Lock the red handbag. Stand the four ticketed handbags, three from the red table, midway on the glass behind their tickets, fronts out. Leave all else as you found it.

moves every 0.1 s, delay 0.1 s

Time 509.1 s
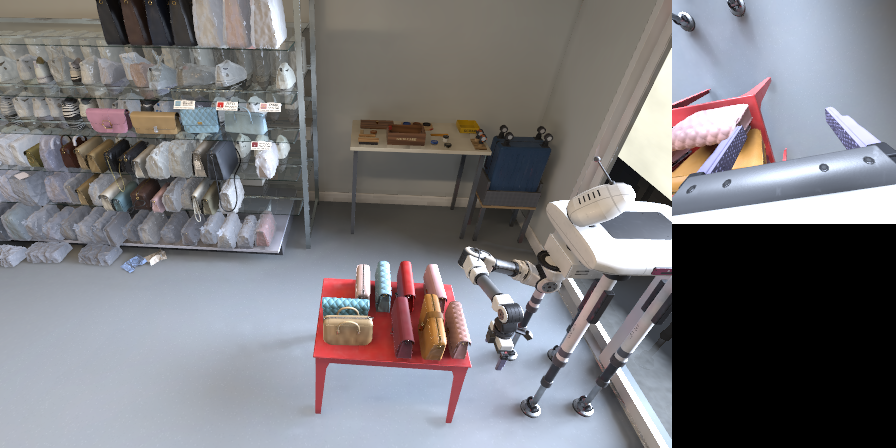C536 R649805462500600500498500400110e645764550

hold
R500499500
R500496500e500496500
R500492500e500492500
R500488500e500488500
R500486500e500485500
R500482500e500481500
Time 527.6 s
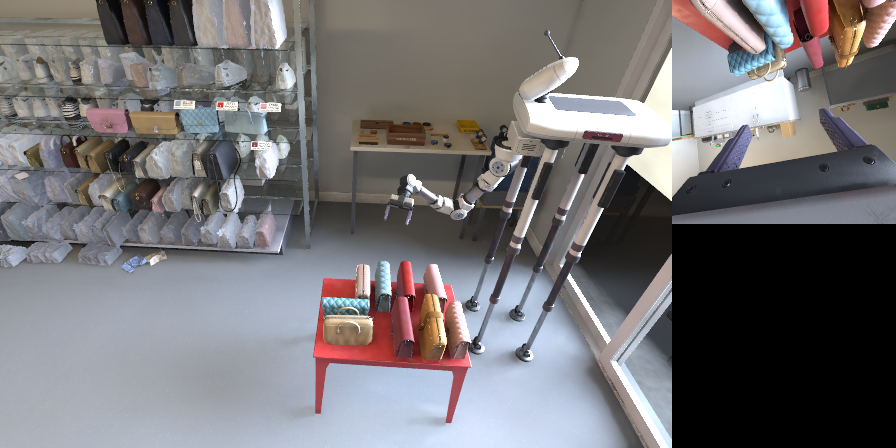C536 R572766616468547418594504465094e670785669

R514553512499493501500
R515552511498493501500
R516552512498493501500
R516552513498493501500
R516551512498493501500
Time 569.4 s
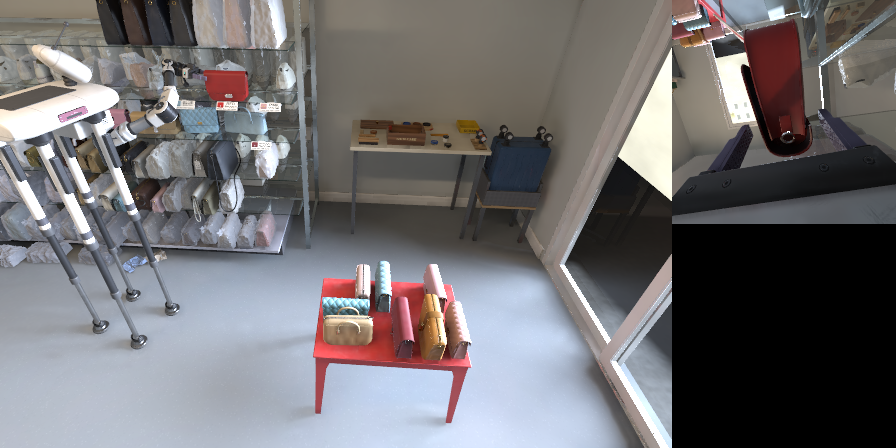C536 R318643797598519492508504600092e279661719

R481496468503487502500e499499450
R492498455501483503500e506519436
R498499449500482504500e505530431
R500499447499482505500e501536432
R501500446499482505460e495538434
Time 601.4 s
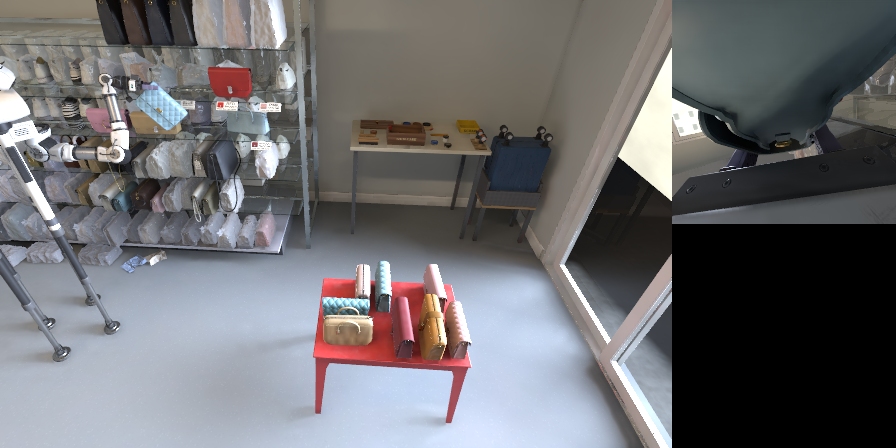C536 R268640748593519532467507594060e225707687

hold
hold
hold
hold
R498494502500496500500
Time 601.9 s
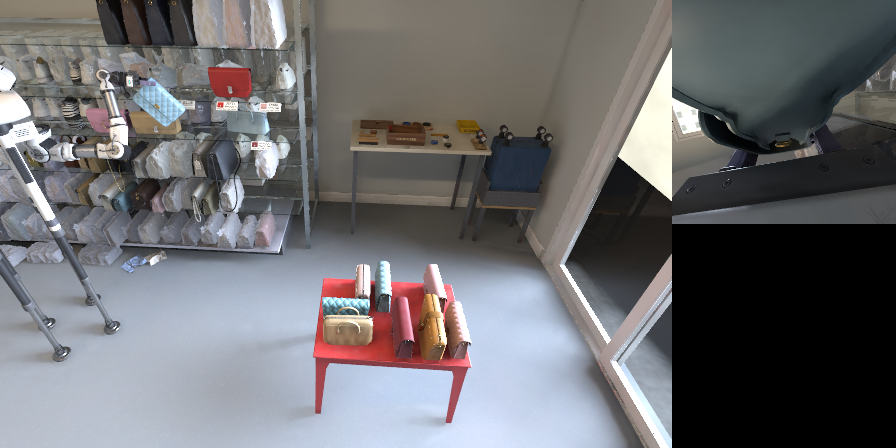C536 R267638748593518531468508594060e225706687

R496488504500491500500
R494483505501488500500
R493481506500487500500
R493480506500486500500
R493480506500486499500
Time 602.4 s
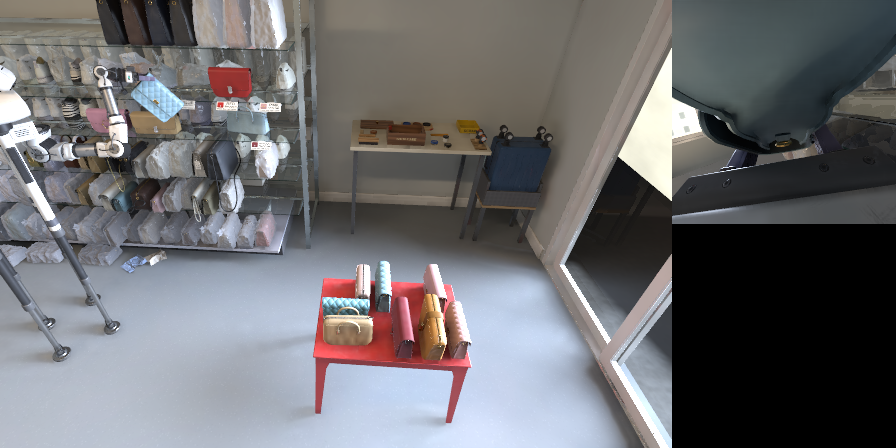C536 R265631751586519548450507586060e225702689

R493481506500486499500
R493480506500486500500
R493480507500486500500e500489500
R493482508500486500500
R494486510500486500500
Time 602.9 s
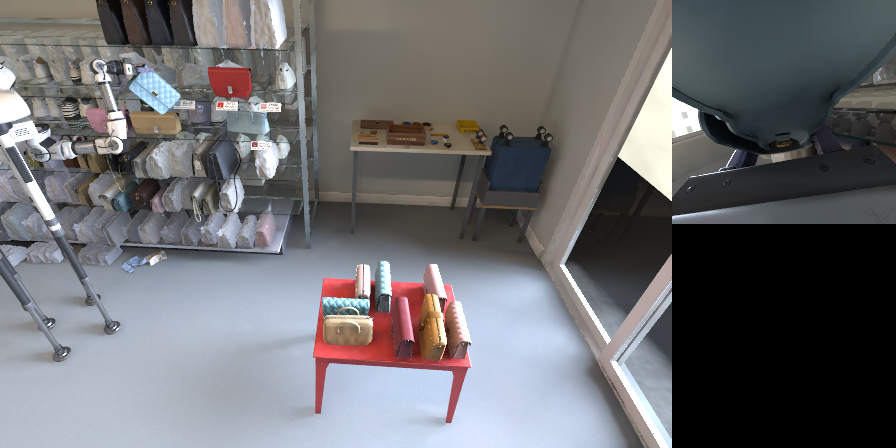C536 R261621755571518568430507571060e224697690

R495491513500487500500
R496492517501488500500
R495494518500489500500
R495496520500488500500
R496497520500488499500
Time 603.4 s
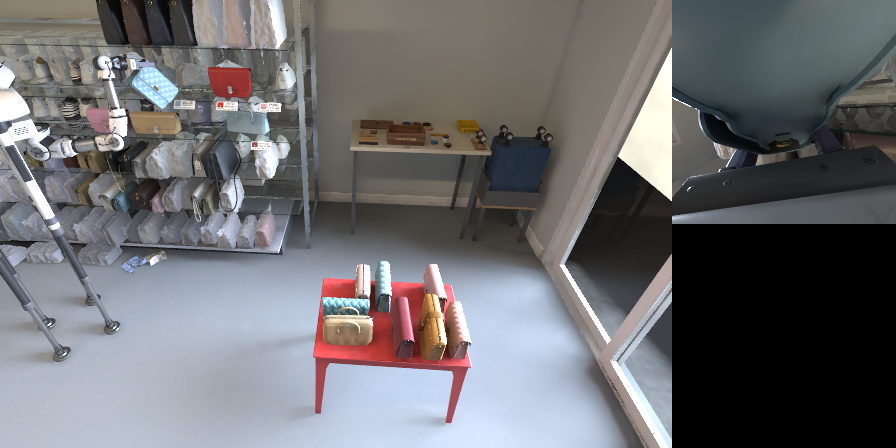C536 R259618763555518581417507555060e224695695

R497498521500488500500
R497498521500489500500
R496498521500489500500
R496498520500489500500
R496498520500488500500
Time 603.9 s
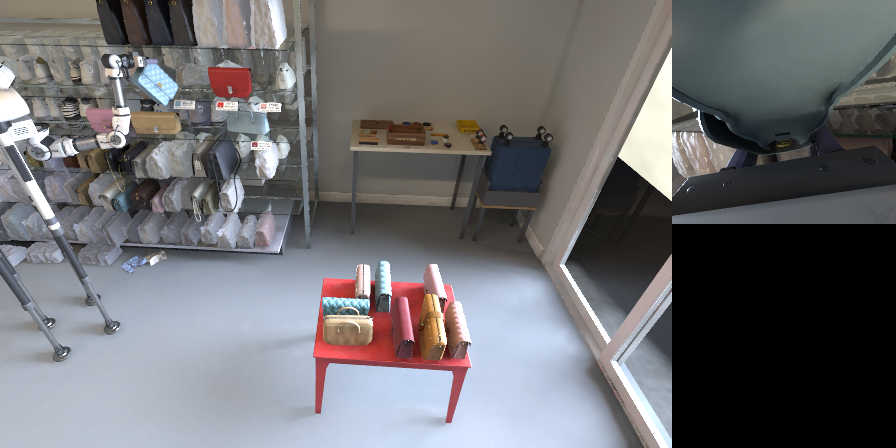C536 R258617774537518591407507537060e223694701

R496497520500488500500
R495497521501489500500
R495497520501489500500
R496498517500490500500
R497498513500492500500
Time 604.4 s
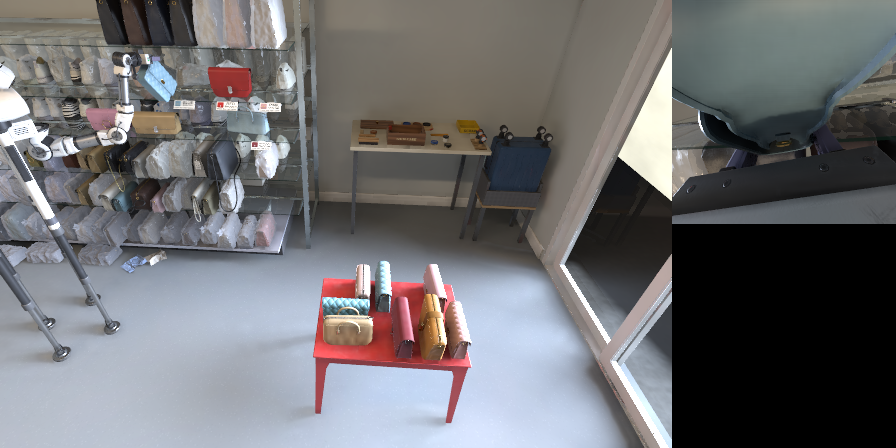C536 R256617784519518597402507518060e221691707

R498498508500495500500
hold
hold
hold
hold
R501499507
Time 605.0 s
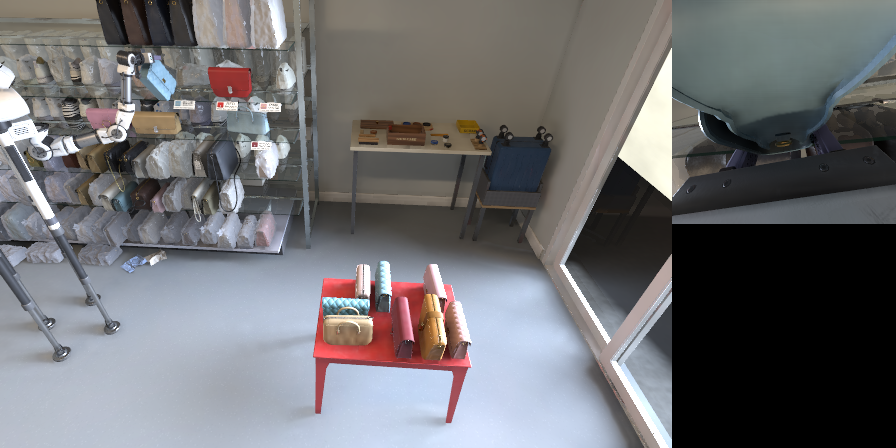C536 R256616786514518597401507513060e220689708

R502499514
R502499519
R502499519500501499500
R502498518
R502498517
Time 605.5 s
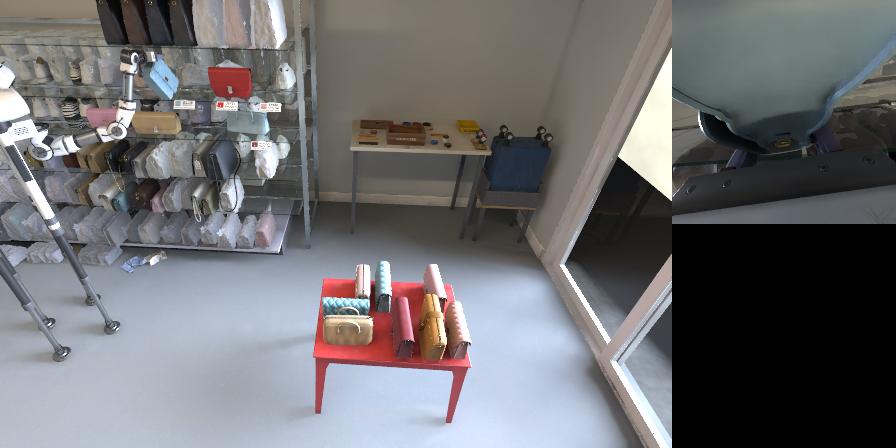C536 R257616794515518597401508514060e219687713

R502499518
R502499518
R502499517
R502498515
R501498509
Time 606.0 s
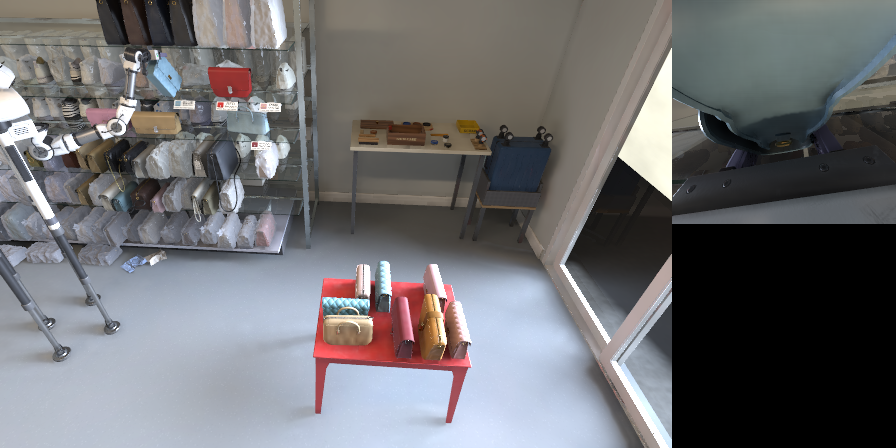C536 R258616803515518597401508514060e216684717

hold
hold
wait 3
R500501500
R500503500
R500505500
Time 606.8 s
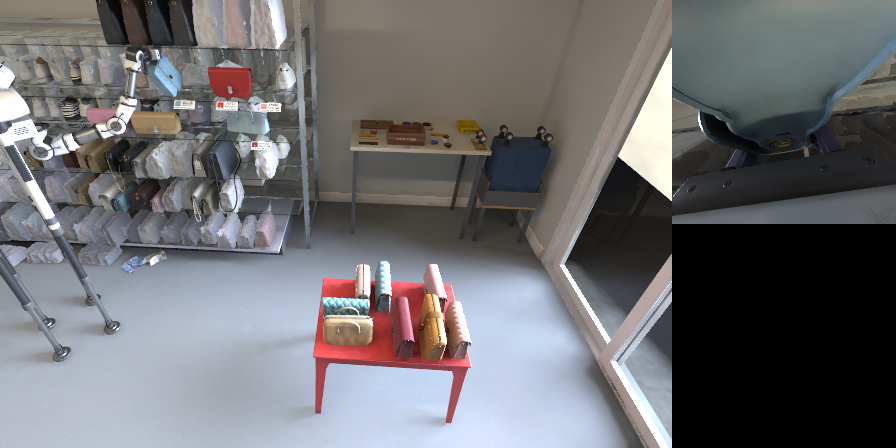C536 R258617804515518597401508514060e216684717

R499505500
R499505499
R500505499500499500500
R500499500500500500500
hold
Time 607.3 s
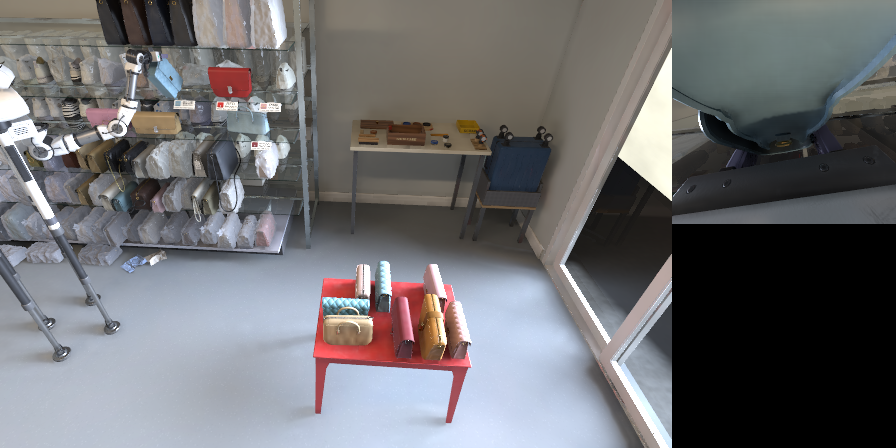C536 R258618804515517597401508514060e217687717

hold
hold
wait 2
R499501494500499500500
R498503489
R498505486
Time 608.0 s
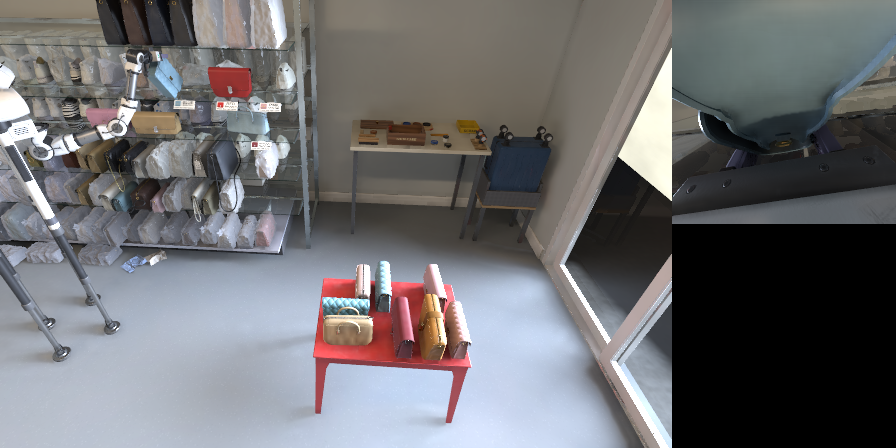C536 R258618803515517597401508513060e217688717

R499507486
R499508486498501501500
R499510485
R498511484499502501500
R498513484499503501500
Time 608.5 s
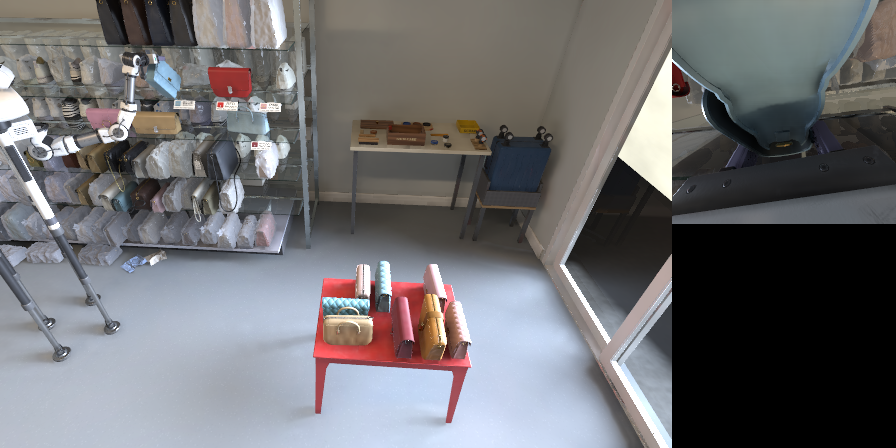C536 R256620795516518597401508514060e219693713

R497515484499504501500
R496516485499505501500
R496517488499507501500
R495517492498508501500
R495516495498509501500
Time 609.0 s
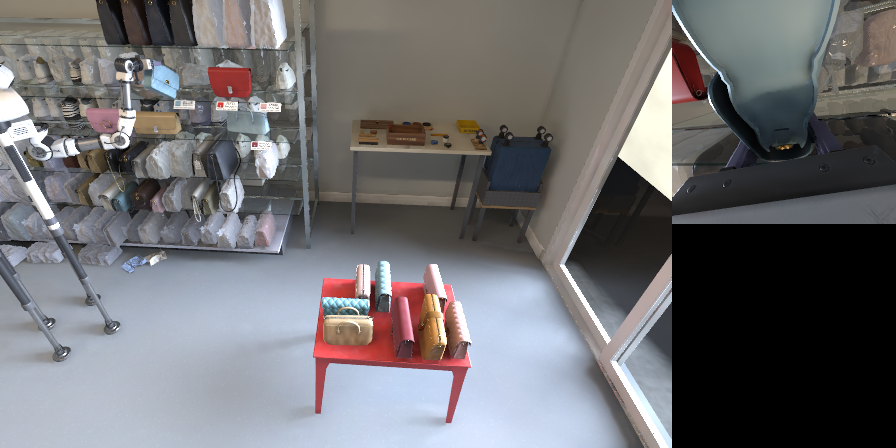C536 R253625786525517595403509524060e221702708

R496515497499508502500
R496515498499508502500
R495514500499508502500
R495513502498509502500
R495511503499508502500
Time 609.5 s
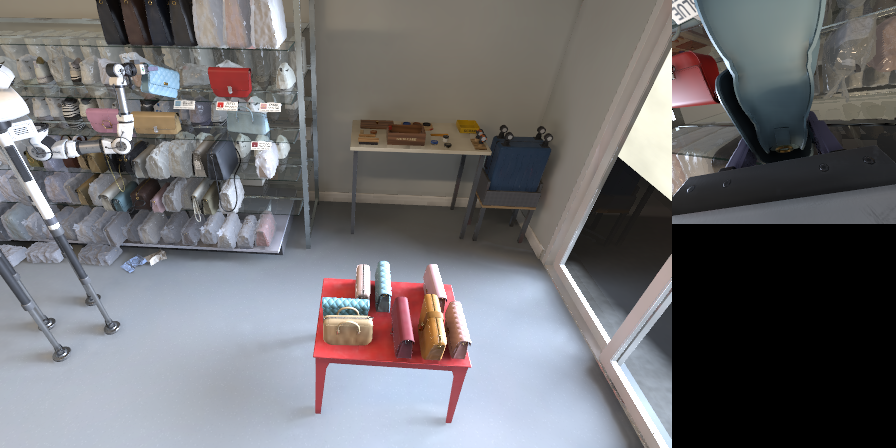C536 R250630783539517591408509538060e221707707

R495511503499508502500
R495511502499508501500
R495511503499509501500
R496511503499509502500
R496510505499509502500
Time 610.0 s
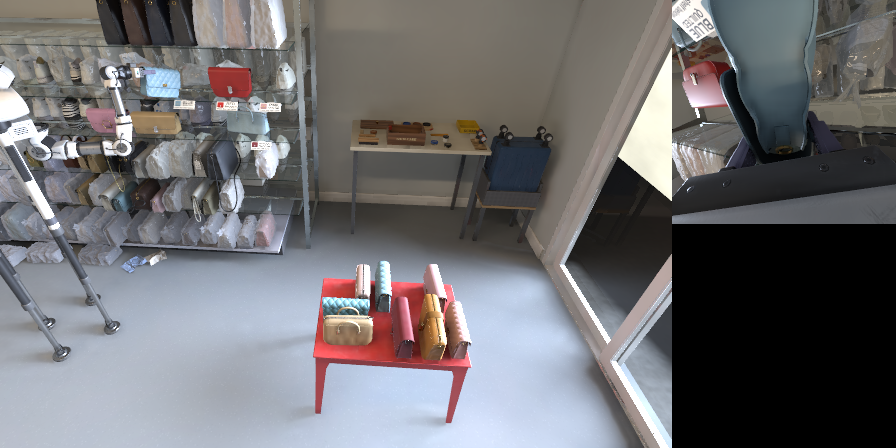C536 R247634783552517584415508551060e221710707

R496510507499508501500
R497511508498508501500e500499501
R497511508499508502500e499497504
R496511507499509502500
R496510507499509502500
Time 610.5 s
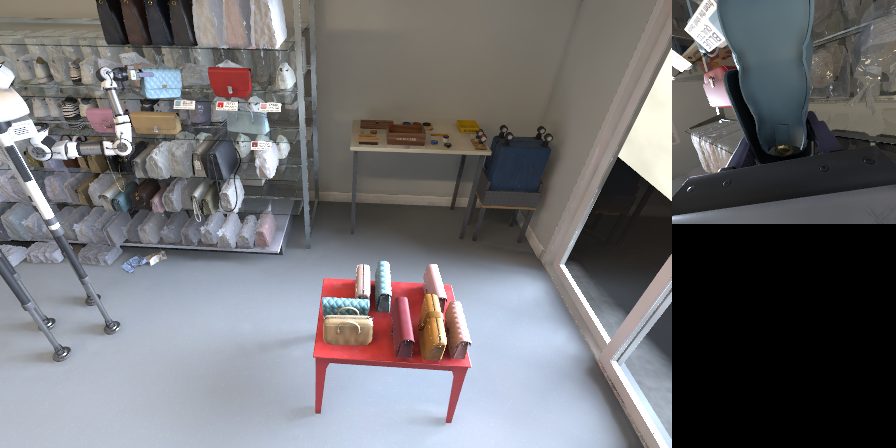C536 R244638786564517575423508563060e220711709

R496509507499508502500
R497508506499506502500
R498505504499503501500
hold
hold
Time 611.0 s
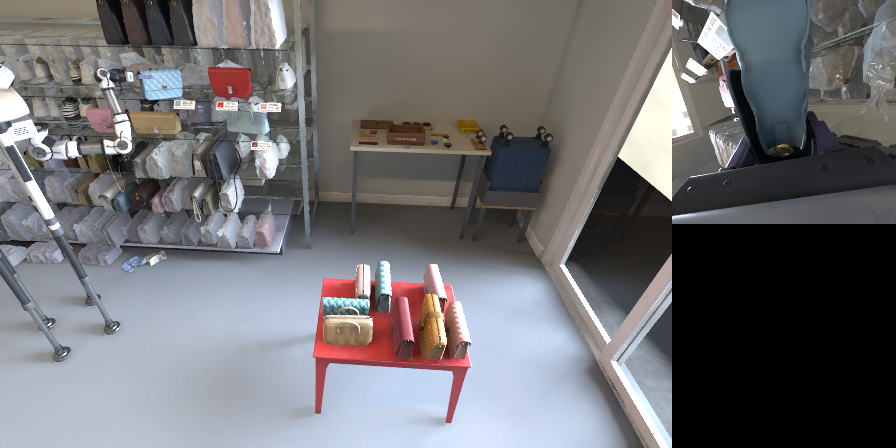C536 R242640788571517568430508571060e219710711

R503502505500504501500
R505501510500507501500
R506501513499510501500
R507500513499510501500
R507500512500510501500
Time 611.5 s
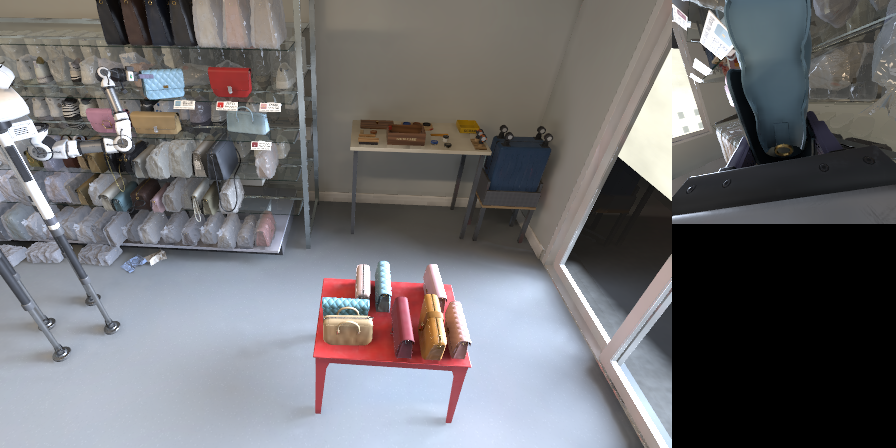C536 R244641792578517560438508578060e218707715

R508499512500510501500
R508499514500511501500
R510500515500511501500
R512501516500511500500
R515501517501512500500
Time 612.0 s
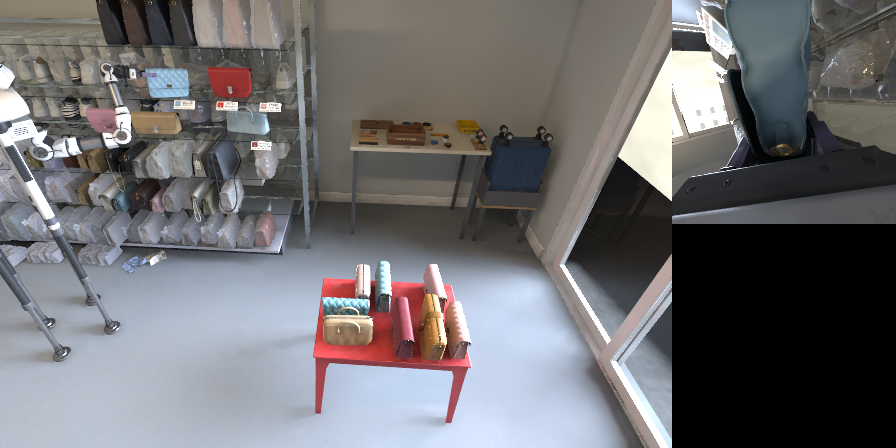C536 R248640798588518545453508588060e215701722

R516502518501512501500e491484517
R516502519501512502500e490483517
R517503518500511502500
R517503518500511501500
R517504515500511501500
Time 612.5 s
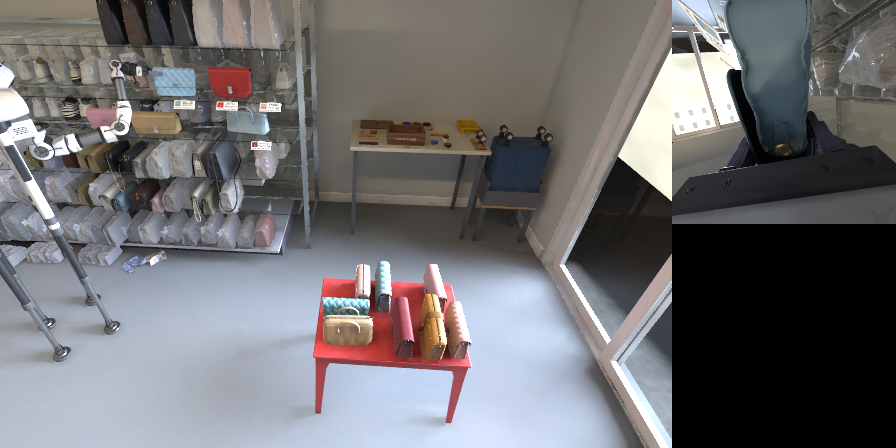C536 R256641808595518525473507596060e210693731

R516505512501510501500
R515505509501509502500
R515506507500508502500
R515506506500508502500
R514506506500508501500
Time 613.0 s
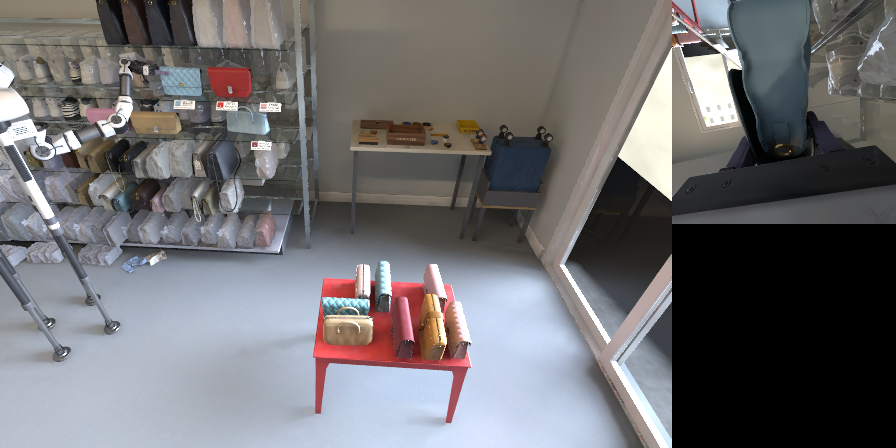C536 R264643813598518509490507599060e204688739

R514506506500508501500
R512505505500507501500
R507503503
R503502501
hold
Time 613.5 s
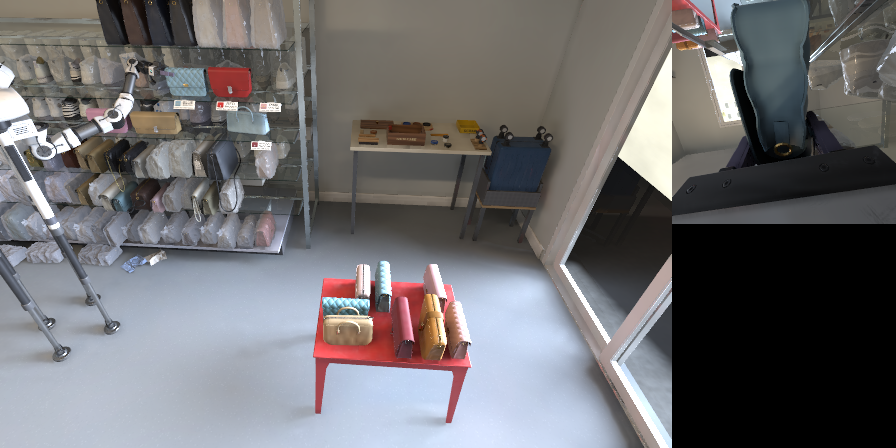C536 R269645815598518498501507600060e200685743

R501501500501500501500
hold
hold
R501502500500500501500
R500504500
R500506500
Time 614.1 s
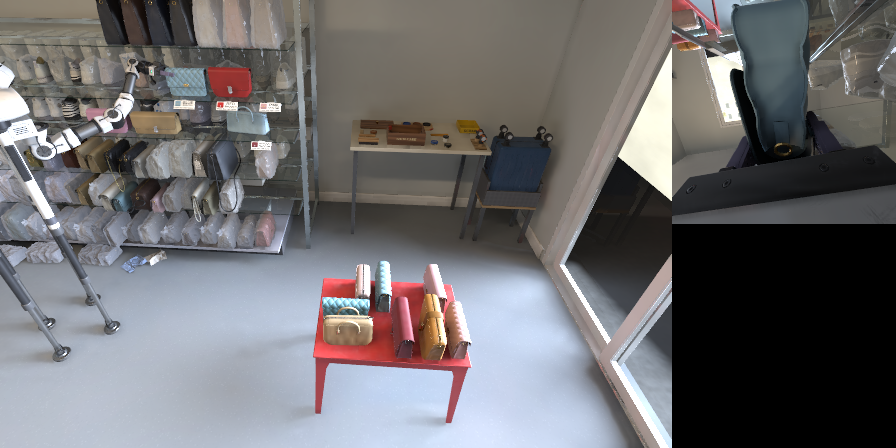C536 R269645815598518498501507600060e200685743

R501507499
R501501500500500500500
hold
hold
hold
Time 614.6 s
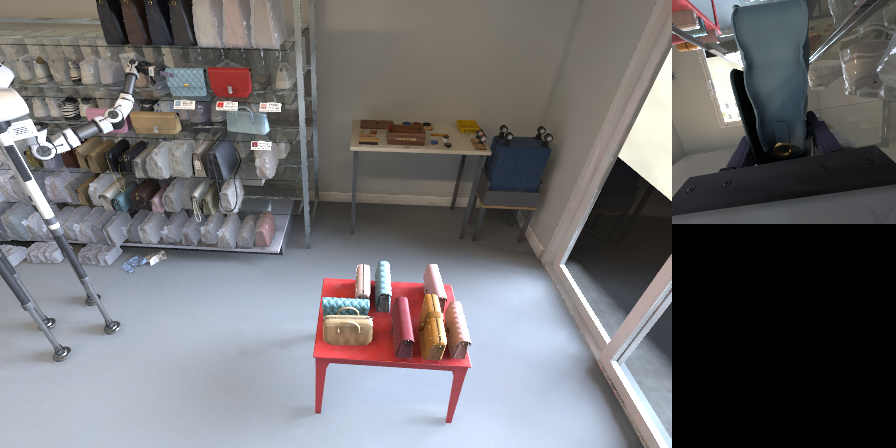C536 R269645815598518498501507600060e200685743

hold
hold
R501501500500500501532
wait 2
R501500500
hold
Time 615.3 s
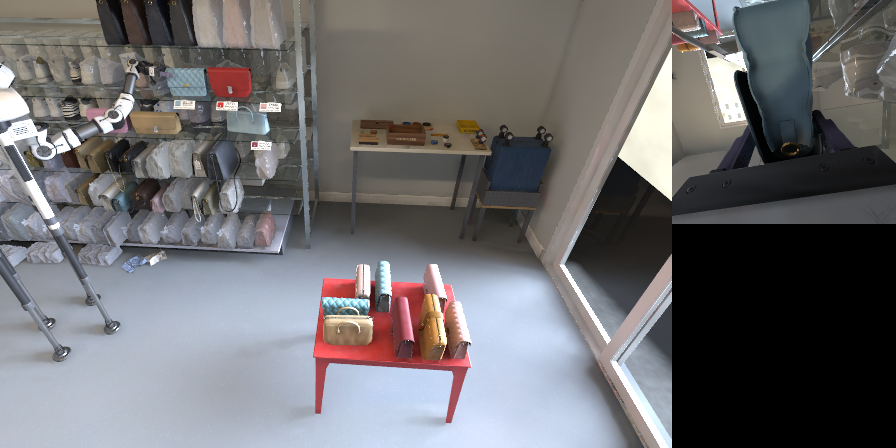C536 R269646815598519498501506600089e200685743

hold
R495499501
R484498500501500500500
R472496500502500500500
R464495500503501500500
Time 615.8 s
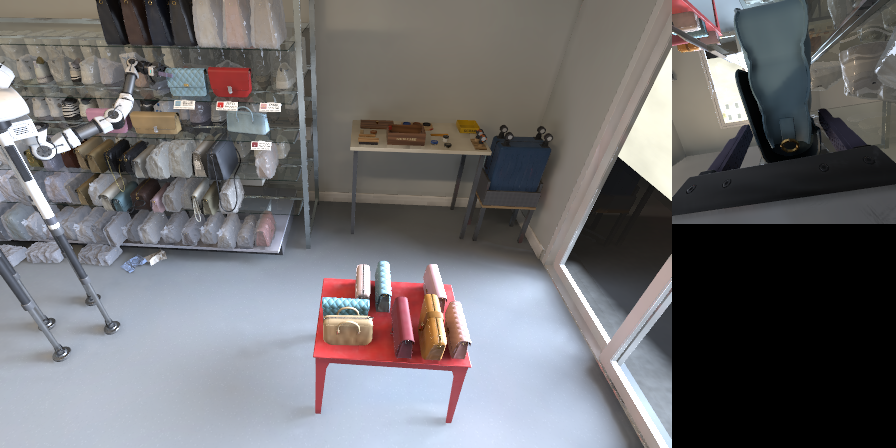C536 R265645815598519498501505600092e200686743

R461495499503500500500
R461495495503499500500
R467495485503498500500
R477496468502495501500e520511480
R488498454500492501500
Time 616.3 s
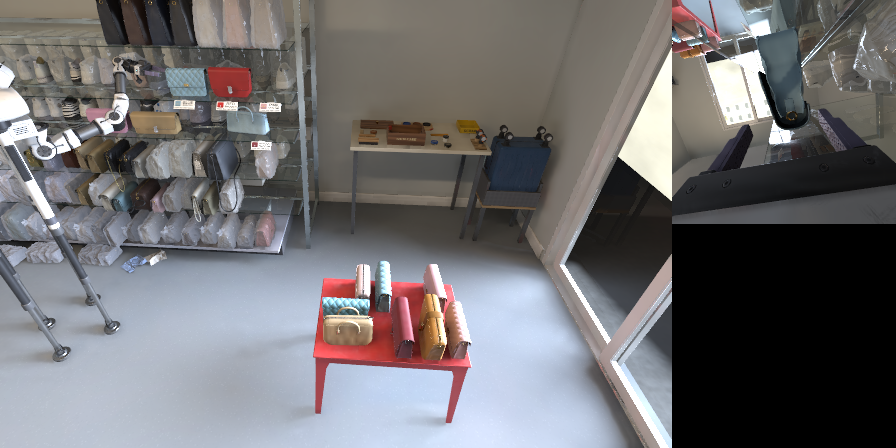C536 R247642812598519501498500600092e202690741

R495498445500489501500
R498499443499488502500
R497499444499486503500
R497498446498485504500
R499498448498484505500e508530483
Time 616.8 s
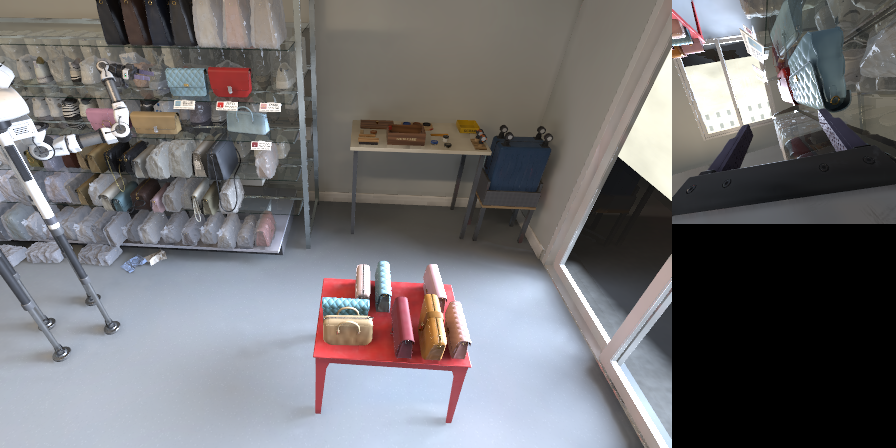C536 R243641785595521522477500597092e215701722

R501497449498485506500e525488435
R502497449498486506500
R508495443499488504500
R522488453503493498500e492536520
R537488467506503492500e466555584
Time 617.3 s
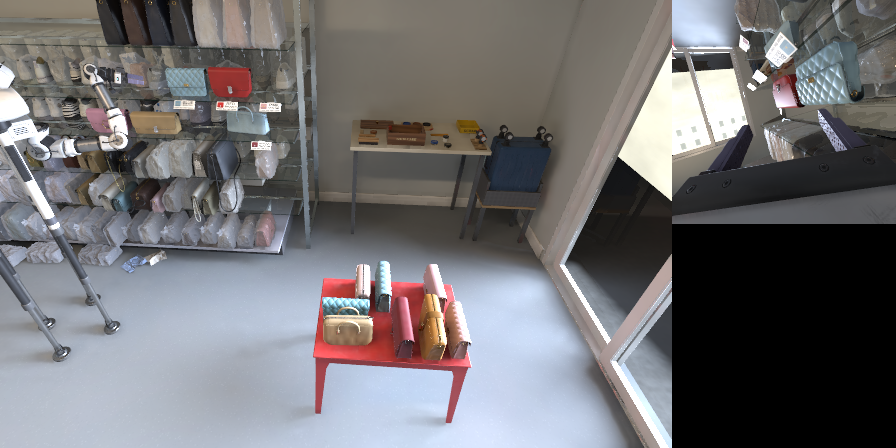C536 R245639758585527545454499589092e222705704

R548501476506510494500e441550616
R552512475505512497500e426526609
R552523475503511500500e430509584
R549532479501510502500
R546539484499510504500
